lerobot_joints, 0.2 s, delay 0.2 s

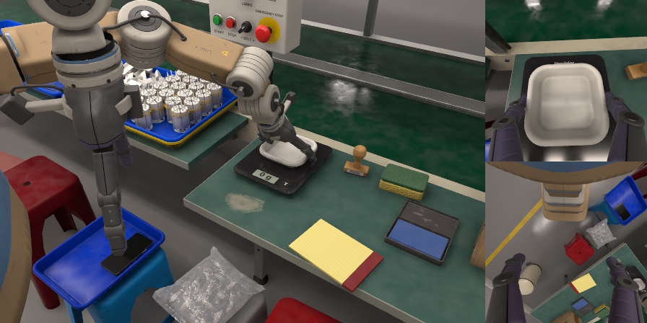R joints 151 -13 -101 82 -71 59 101, 283 24 1066, 0 0 -100, 0 100 0, 126, tips 0 -74 146, 0 74 147. L joints 97 26 -123 55 -58 -13 -102, 604 446 791, 39 40 -83, 71 -71 0, 116, tips 0 66 147, 0 -66 148. Torso joints 405. Camera 368 -356 1387, 12 79 -61, 99 -16 -2
{"right_j1.pos": 150.7, "right_j2.pos": -13.4, "right_j3.pos": -100.7, "right_j4.pos": 81.9, "right_j5.pos": -70.5, "right_j6.pos": 58.7, "right_j7.pos": 100.5, "right_grip.pos": 100, "right_thumb_x.pos": 0.0, "right_thumb_y.pos": -74.4, "right_thumb_z.pos": 146.1, "right_index_x.pos": 0.0, "right_index_y.pos": 73.6, "right_index_z.pos": 146.7, "left_j1.pos": 97.1, "left_j2.pos": 25.5, "left_j3.pos": -123.4, "left_j4.pos": 54.6, "left_j5.pos": -58.3, "left_j6.pos": -12.7, "left_j7.pos": -101.9, "left_grip.pos": 92, "left_thumb_x.pos": 0.0, "left_thumb_y.pos": 66.3, "left_thumb_z.pos": 146.6, "left_index_x.pos": 0.0, "left_index_y.pos": -66.1, "left_index_z.pos": 147.6, "t1.pos": 405.2}

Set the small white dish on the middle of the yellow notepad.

{"right_j1.pos": 150.7, "right_j2.pos": -13.4, "right_j3.pos": -100.7, "right_j4.pos": 82.0, "right_j5.pos": -70.5, "right_j6.pos": 58.7, "right_j7.pos": 100.5, "right_grip.pos": 100, "right_thumb_x.pos": 0.0, "right_thumb_y.pos": -74.4, "right_thumb_z.pos": 146.1, "right_index_x.pos": 0.0, "right_index_y.pos": 73.6, "right_index_z.pos": 146.8, "left_j1.pos": 101.7, "left_j2.pos": 22.0, "left_j3.pos": -120.6, "left_j4.pos": 62.3, "left_j5.pos": -63.7, "left_j6.pos": -14.4, "left_j7.pos": -99.1, "left_grip.pos": 80, "left_thumb_x.pos": 0.0, "left_thumb_y.pos": 61.9, "left_thumb_z.pos": 147.5, "left_index_x.pos": 0.0, "left_index_y.pos": -59.6, "left_index_z.pos": 149.0, "t1.pos": 405.3}
